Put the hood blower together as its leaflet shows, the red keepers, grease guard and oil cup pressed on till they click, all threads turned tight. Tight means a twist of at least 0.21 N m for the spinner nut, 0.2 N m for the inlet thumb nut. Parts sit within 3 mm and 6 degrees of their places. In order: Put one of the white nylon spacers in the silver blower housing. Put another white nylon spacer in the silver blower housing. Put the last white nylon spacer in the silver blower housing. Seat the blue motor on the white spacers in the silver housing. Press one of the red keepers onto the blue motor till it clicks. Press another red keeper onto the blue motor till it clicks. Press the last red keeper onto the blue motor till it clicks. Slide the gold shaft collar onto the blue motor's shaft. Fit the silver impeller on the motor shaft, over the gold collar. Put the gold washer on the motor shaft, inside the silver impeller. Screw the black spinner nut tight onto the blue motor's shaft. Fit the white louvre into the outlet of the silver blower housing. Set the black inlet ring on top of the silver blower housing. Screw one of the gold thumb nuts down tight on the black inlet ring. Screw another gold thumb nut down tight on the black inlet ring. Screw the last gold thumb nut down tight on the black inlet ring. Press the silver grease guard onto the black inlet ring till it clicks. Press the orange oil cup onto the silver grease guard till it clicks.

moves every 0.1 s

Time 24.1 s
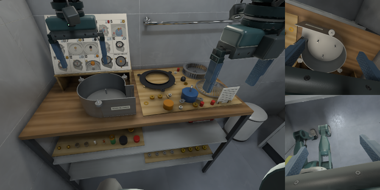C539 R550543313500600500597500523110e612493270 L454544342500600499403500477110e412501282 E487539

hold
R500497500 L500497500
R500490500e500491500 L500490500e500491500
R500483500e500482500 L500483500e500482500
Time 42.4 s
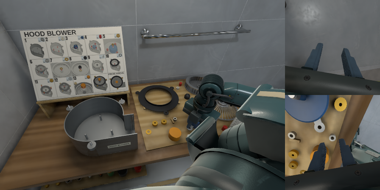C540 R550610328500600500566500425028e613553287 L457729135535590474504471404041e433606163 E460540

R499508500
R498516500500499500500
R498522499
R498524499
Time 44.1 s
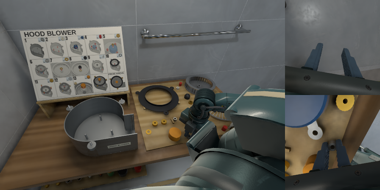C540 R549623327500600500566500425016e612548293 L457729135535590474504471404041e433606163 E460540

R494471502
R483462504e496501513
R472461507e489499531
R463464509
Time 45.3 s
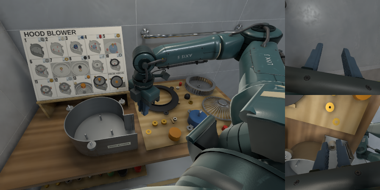C540 R499591335501600500566500425016e573527338 L457729135535590474503471404041e432606163 E460540

R446495498499500501500e445483518
R446498497
R446501496
R447505493
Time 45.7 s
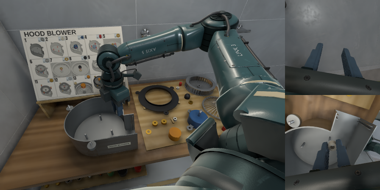C540 R473590333501600500566499425016e548521344 L457729135535590474503471404041e432606163 E460540

R449508492
R449512491
R450516489
R453523488
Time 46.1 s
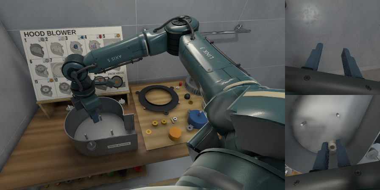C540 R451596329501600500566499425016e524523344 L457729135535590474504471404041e432606163 E460540

R459528489e457514491
R470530492e468516492
R482528495e479515494
R493519499
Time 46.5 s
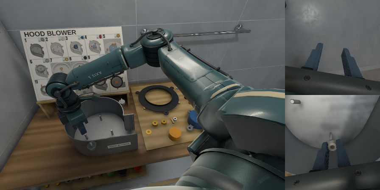C540 R439608325500600500566500425016e509530340 L457729135535590474504471404041e433606163 E460540

hold
hold
hold
R500500500
R500502500
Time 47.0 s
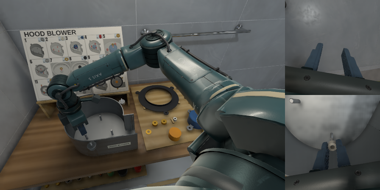C540 R439609326500600500566500425016e509530340 L457729135535590474504471404041e432606163 E460540

R500504501
R501505502
R501505501
R500505501
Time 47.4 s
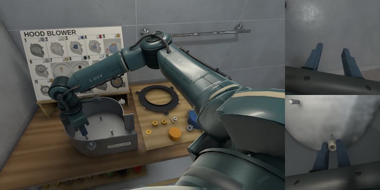C540 R439611326500600500566500425016e509532340 L457729135535590474504471404041e432606163 E460540

R500506501
R500506501
R500505501
R500505500
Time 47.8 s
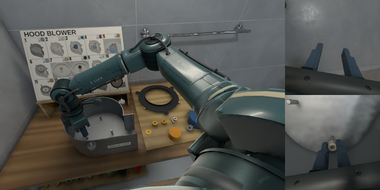C540 R439613326500600500566500425016e508533340 L457729135535590474504471404041e432606163 E460540

R500506500
R500506500
R500505500
R500505500
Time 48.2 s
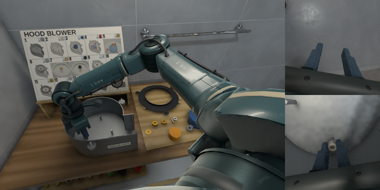C540 R439616326500600501566500425016e508534340 L457729135535590474504471404041e432606163 E460540

R500505500
R500505500
R500505500
R500506500
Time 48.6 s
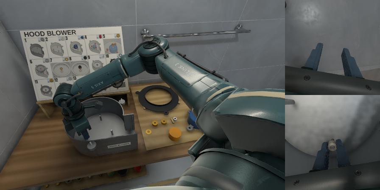C540 R439618326500600500566500425016e507536340 L457729135535590474504471404041e432606163 E460540

R500506500
R500505500
R500505500
R500505500
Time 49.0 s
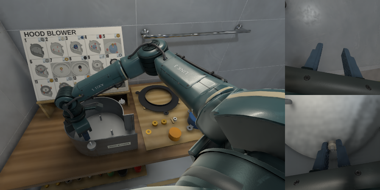C540 R439620326500600500566500425016e507537340 L457729135535590474504471404041e432606163 E460540

R500505500
R500505500
R500505500
R500503500
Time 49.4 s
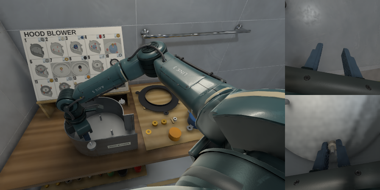C540 R439622326500600500566500425016e507538340 L457729135535590474504471404041e432606163 E460540

hold
hold
R500500500499500500510
hold
R500499500500500500500
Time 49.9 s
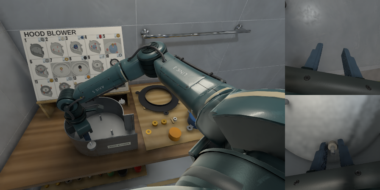C540 R439623326500600500566500425026e507538340 L457729135535590474504471404041e432606163 E460540

R500499500
hold
hold
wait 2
R501485500
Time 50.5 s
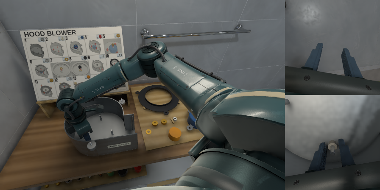C540 R439622326500600500566500425026e507538340 L457729135535590474504471404041e432606163 E460540

R503469501
R509457503
R518454504500501500500
R530459508500503500500e534473508
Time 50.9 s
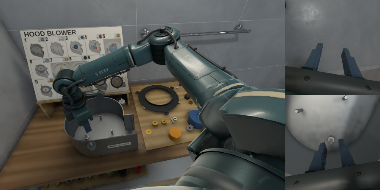C540 R445603328499600500565501424026e514529342 L457729135535590474504471404041e432606163 E460540

R541467511500503499500
R548476513500503499500
R551484513500504500500
R553490514500504500500
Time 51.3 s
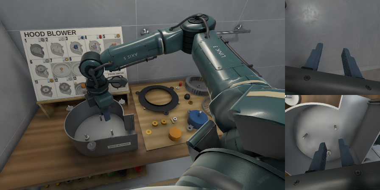C540 R463594332499600501561501421026e535522345 L457729135535590474504471404041e433606164 E460540

R554494514500504499500
R554497514500504499500e555502493
R553500514500504499503e555504489
R554502514499504499500
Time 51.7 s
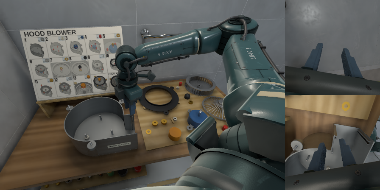C540 R489592339499600500556501417029e560523342 L457729135535590474504471404041e432606163 E460540

R554504515500504499500
R554507514500504499500
R554509514500504499500
R553512514500504499500
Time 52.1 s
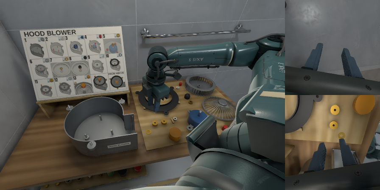C540 R512595345499600500551500414029e583531333 L457729135535590474504471404041e432606163 E460540

R551514514500504499500
R550518513500504499500
R547522512500504500500
R537526509
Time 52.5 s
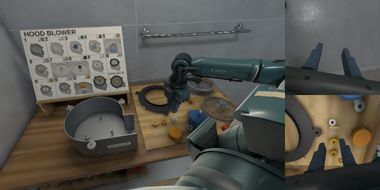C540 R533604350499600499546500411029e599540318 L457729135535590474504471404041e432606163 E460540

R524525506501501499500
R512516504501501499500
hold
hold
hold
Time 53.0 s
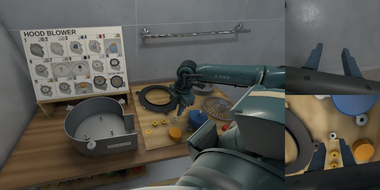C540 R538610352500600500545500411029e602542315 L457729135535590474504471404041e432606163 E460540

hold
R500510500
R501520500
R501524500
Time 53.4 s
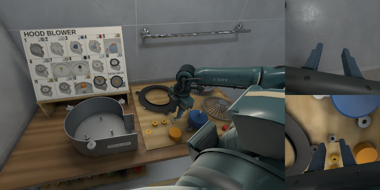C540 R538615352500600500545500411029e601541315 L457729135535590474504471404041e432606163 E460540

R501523500
R501519500
R500514500
R500507500
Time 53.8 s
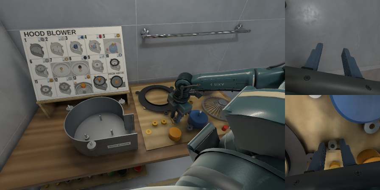C540 R538622352500600500545500411029e600541318 L457729135535590474504471404041e432606163 E460540

R500502500
hold
R500500500500500500479
hold
hold
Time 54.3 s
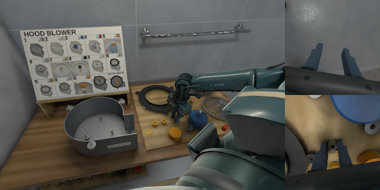C540 R538623352500600500545500411020e600541318 L457729135535590474504471404041e432606163 E460540

hold
hold
hold
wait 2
R496487497
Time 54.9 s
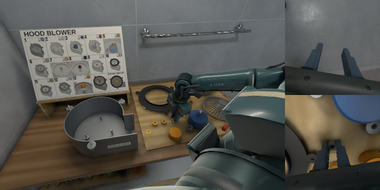C540 R538623352500600501545501411016e600541318 L457729135535590474504471404041e432606163 E460540

R489473495
R477466492
R467465490
R460467489
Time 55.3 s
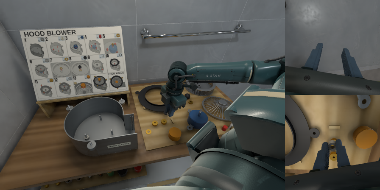C540 R529609349500600500545500411016e597539321 L457729135535590474504471404041e432606163 E460540

R457470489
R455474488
R454477487e465481527
R453479487
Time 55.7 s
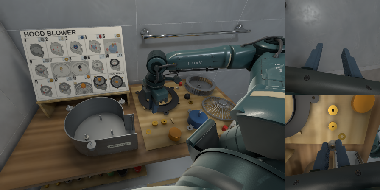C540 R507596343501600501545500411016e583533333 L457729135535590474504471404041e432606163 E460540

R452481487
R450486486
R449491486
R450499486
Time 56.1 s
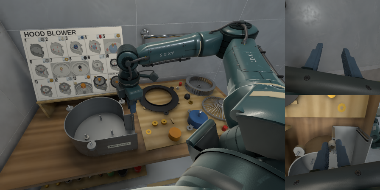C540 R485591337501600501545500411016e562526342 L457729135535590474504471404041e433606163 E460540

R452508486e449493510
R457522488
R465533491500500501500
R479537495
